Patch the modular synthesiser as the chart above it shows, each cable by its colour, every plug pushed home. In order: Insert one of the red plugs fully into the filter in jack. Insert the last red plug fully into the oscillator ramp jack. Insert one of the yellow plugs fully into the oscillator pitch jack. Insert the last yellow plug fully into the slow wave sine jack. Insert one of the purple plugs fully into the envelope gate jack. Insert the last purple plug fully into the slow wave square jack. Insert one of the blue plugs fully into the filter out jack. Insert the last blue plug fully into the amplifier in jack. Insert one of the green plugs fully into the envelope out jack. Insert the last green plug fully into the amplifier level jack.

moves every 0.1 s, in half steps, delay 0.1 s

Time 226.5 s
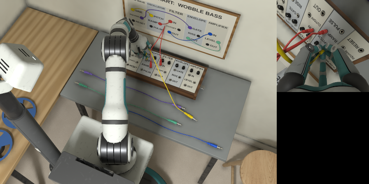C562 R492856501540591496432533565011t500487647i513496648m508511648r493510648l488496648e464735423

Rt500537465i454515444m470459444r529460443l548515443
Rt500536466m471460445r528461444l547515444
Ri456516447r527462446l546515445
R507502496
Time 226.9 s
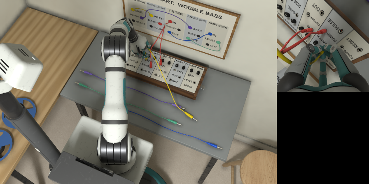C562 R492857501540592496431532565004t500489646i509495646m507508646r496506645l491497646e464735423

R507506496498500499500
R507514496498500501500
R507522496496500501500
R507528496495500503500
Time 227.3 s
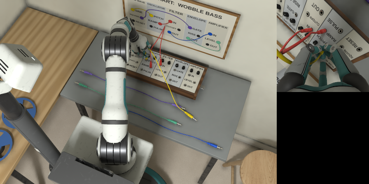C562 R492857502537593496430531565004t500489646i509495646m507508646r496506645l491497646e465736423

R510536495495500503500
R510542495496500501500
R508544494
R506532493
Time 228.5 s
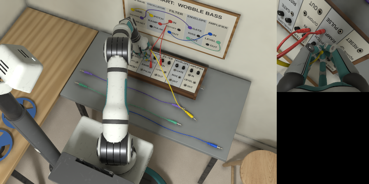C562 R492860502534594493429531564003t500488646i509494646m507507646r496505645l491496646e466739425

R502500494500500500500t500525480i469514468m479473468r519474469l533512467
R501498496t500501495i496505492m496497492r502498493l505502492
R501496496t500485500i517498500m509514500r489516501l484495500
Rt500482501i520497502m511517502r486519502l480494501
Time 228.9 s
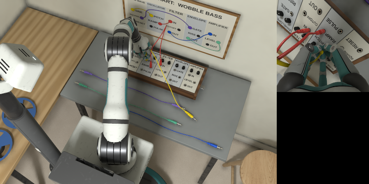C562 R492860502533594493429530564005t500487645i509494645m507508645r495506644l490496646e466739424

R499490498t500481502i522496503m512518503l479494502
R494484498t500488501i510497502m505509502r494508502l490497501
R492474500t500493501i502499501m501502501l498500501
R484462499
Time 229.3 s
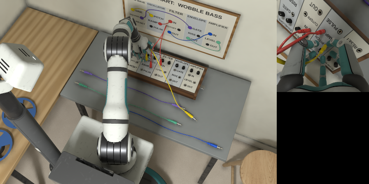C562 R492859502534594493429531564045t500468646i530491646m518525646r483523646l471490646e465738424

R474456496500498500500t500499500
R462456474492484500500t500501500
R455464447484468499500t500503500
R459470436480458498500t500504500
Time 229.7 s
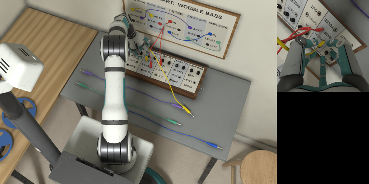C562 R486850500535593493426532560047t500465647i528491647m517524647r483524647l472491647e462732421

R467474436477454499500t500505500
R480476434475452499500
R494478427475452499500
R515482423473454500500
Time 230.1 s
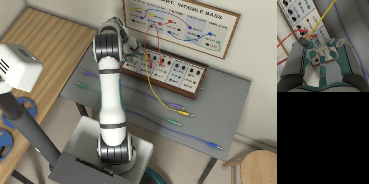C562 R479844486538592490412540526043t500470647i528491647m517524647r483524647l472491647e458721414

R530486421470456502500
R542490421468456501500
R551492421468456501500
R558494423468456503500
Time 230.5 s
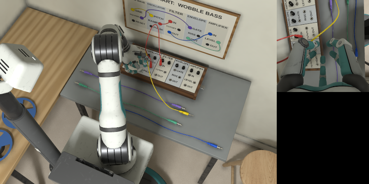C562 R484841470542589485410540486043t500471647i528491647m517524647r483524647l472491647e459713407

R563496423467458505500
R567498422467458507500
R571498423466460509500
R573500422466460511500
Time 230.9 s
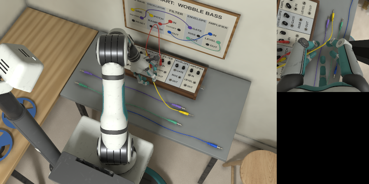C562 R497841453545587477419529449043t500471647i528491647m517524647r483524647l472491647e465708401

R575502422465460513500
R578504421467462513500
R577508423466464515500
R579514425466464517500
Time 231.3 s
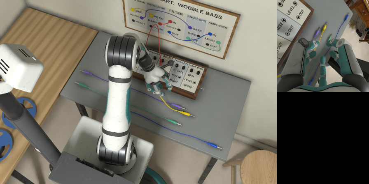C562 R514841437544584469436505423043t500471647i528491647m517524647r483524647l472491647e473706397

R579522430467464519500
R579536438468466522500
R574548449468466522500
R563550464473470519500
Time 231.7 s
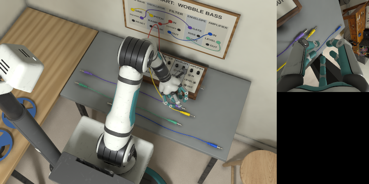C562 R531846422541582459460476412043t500471647i528491647m517524647r483524647l472491647e484708397

R544542478481478515500
R527526487489486509500
R512512493
R505504497500498500500
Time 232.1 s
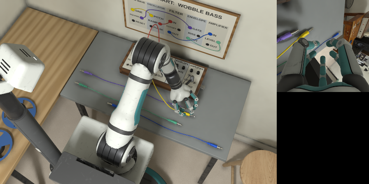C562 R541856416538580453479458412043t500471647i528491647m517524647r483524647l472491647e493716402

hold
hold
hold
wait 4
R499506502500492500500
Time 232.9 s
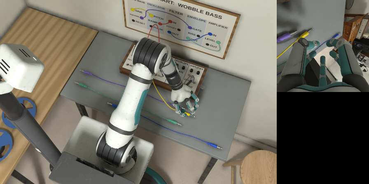C562 R542856416539580453480458411043t500471647i528491647m517524647r483524647l472491647e493717402

R498512506500482500500
R497520510498472499500
R498526512498466499500
R498530512499464498500
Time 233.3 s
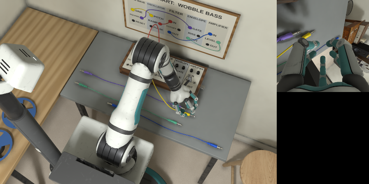C562 R542859418544579458491457410043t500471647i528491647m517524647r483524647l472491647e492718403

R497530510501462498500
R498532506500462500500
R499536504498464499500
R500544500498478499500
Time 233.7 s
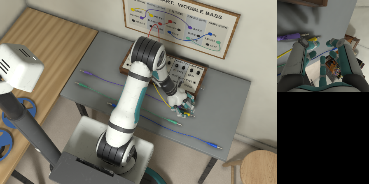C562 R542866421555578471516457411043t500471647i528491647m517524647r483524647l472491647e492721407

R500546500
R501534498
R499518498
R501506498
